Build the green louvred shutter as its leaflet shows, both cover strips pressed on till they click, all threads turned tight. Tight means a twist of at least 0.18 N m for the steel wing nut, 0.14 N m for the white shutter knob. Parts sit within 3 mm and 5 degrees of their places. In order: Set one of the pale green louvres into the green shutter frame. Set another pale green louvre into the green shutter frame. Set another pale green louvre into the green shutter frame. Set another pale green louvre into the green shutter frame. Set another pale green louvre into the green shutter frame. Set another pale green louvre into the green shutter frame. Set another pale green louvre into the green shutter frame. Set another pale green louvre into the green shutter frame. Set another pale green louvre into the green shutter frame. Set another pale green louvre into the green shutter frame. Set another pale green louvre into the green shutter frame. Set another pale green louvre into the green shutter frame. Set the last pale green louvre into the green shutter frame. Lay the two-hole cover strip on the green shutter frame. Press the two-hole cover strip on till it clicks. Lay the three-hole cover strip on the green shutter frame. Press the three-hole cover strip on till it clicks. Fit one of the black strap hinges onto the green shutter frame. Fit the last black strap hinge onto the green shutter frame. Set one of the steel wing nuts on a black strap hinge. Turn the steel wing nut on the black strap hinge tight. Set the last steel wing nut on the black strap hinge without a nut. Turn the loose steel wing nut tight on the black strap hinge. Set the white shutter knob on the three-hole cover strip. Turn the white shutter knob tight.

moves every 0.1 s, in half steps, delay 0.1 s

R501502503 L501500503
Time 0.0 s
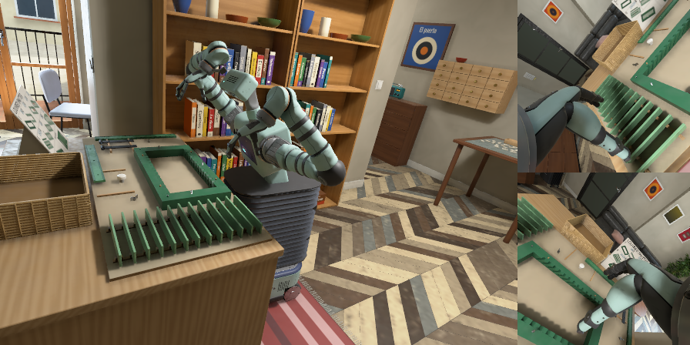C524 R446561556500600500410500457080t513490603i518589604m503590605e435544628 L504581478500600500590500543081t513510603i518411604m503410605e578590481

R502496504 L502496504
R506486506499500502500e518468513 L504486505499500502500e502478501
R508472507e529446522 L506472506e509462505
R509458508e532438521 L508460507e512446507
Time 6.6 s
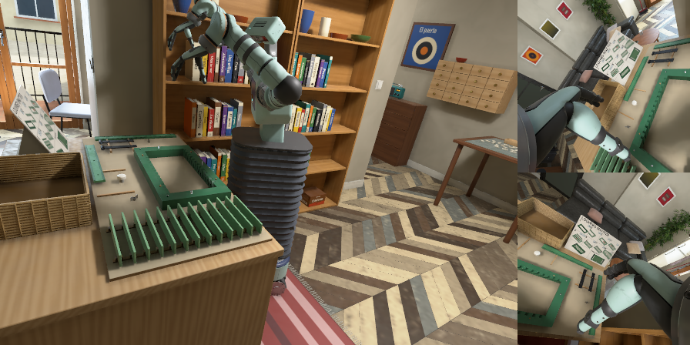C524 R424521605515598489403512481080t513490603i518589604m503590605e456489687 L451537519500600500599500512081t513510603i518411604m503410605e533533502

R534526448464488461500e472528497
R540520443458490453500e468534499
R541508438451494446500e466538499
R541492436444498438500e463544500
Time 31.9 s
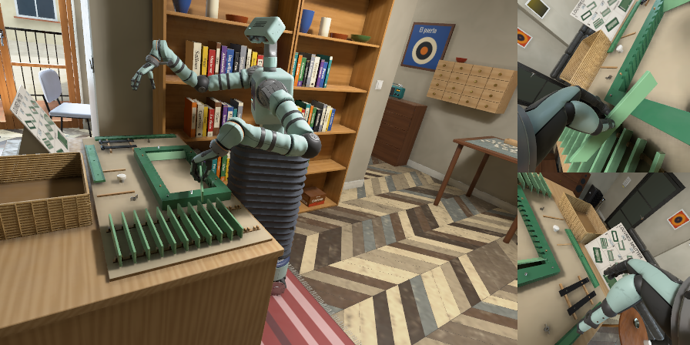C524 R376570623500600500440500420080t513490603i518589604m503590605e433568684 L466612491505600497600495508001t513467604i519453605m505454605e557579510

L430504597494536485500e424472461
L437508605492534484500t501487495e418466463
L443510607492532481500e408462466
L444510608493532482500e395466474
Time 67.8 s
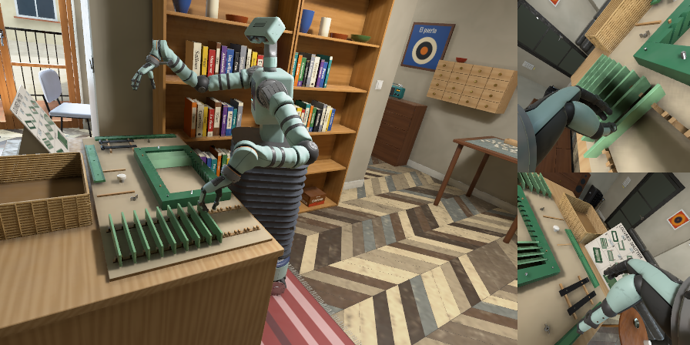C524 R376570623500600500440500420080t513490603i518589604m503590605e433568684 L483626462500600500586501551017t513475605i520446606m506446605e561590518

L502534504
L502528501
L502522501
Le494510505
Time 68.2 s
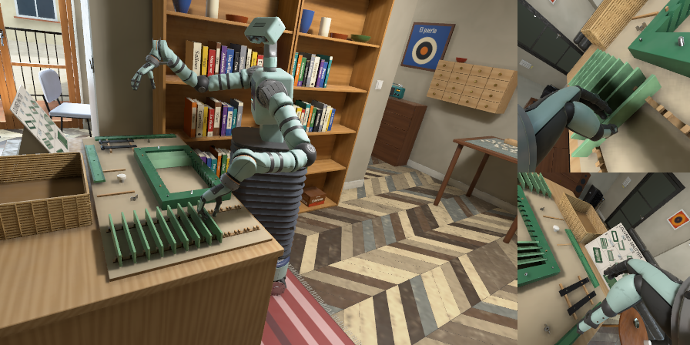C524 R376570623500600500440500420080t513490603i518589604m503590605e433568684 L483632462500600500586500551019t513476605i520445606m506445605e560592520

L502504501
hold
hold
Lt500496500i500504500m500503500
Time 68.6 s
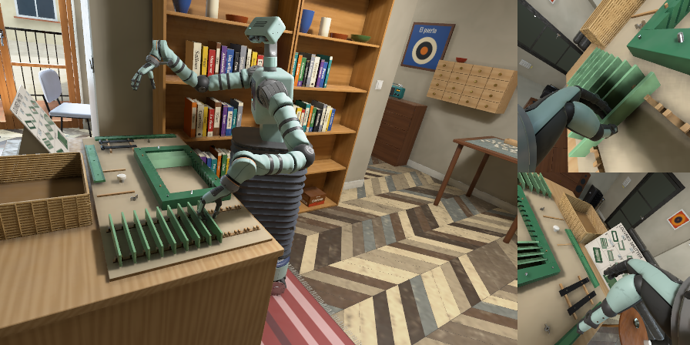C524 R376570623500600500440500420080t513490603i518589604m503590605e433568684 L483633462500600500586500551019t513476605i520445606m506445605e559594520

Lt500494500i500506500m500505500
Lt500494500i500506500
Lt500495500i500507500m500505500
Lt500495500i500507500m500505500
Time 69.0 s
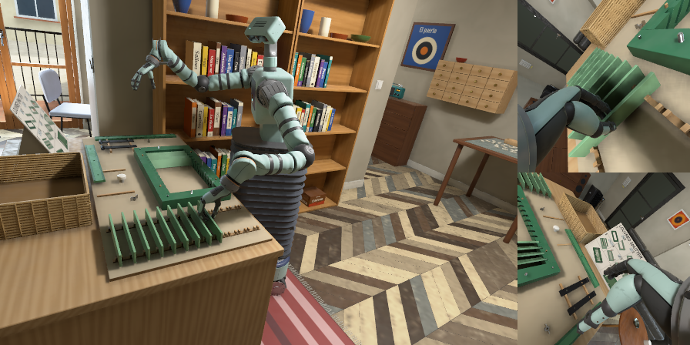C524 R376570623500600500440500420080t513490603i518589604m503590605e433568684 L483633462500600500586500551007t513470605i520452606m506450605e559594520

Lt500495500i500507499m500505500
Lt500500499i499502499m500505500
Lt500495498i499505498m500501499
Lt501489496i498507498m499502498
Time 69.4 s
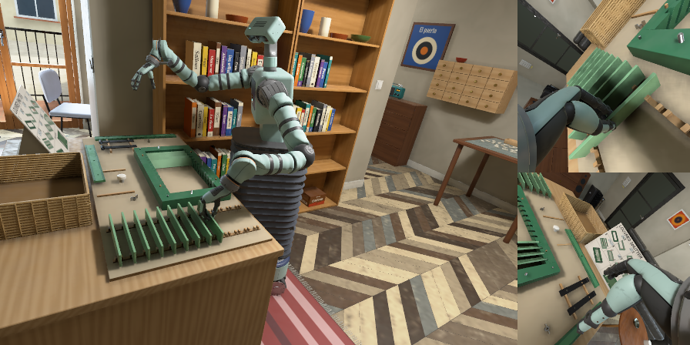C524 R376570623500600500440500420080t513490603i518589604m503590605e433568684 L483633462500600500586500551003t513471605i521455606m506455606e559594520

Lt501484494i498509497m499504497
L502496504t502484494m499505497
L502476504i497510496
L500454503
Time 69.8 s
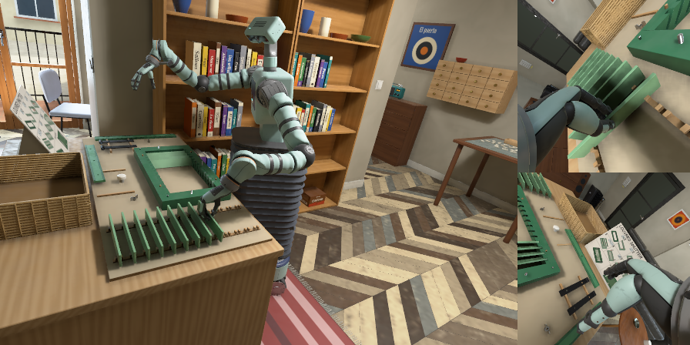C524 R376570623500600500440500420080t513490603i518589604m503590605e433568684 L483631462500600500586500552001t513469604i521455606m505455604e560592520

L489436512500508500500t501485495
L471430526500516500500
L441442546499530502500
L418458563500544500500
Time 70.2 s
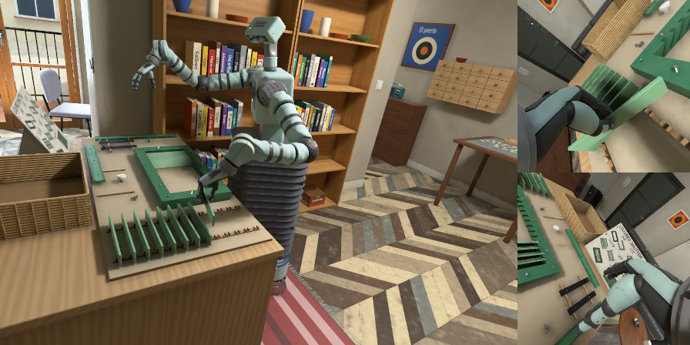C524 R376570623500600500440500420080t513490603i518589604m503590605e433568684 L476617468500600499592500540001t512468604i521456606m505453605e559585514

L411472579500548497500
L417480588498548493500e445478466
L427488601495546486500e443478470
L437498610493544482500
